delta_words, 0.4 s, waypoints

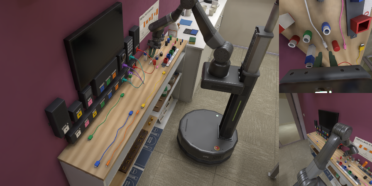R 97 1046 1622, -25 90 -35, 75 -5 -66, 22. Base. Camera 1113, 0 67 74, 100 0 0

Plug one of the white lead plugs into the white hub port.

R right 1 down 29 away 1 tipaway 6 ccw 21 tipleft 10 B500500500
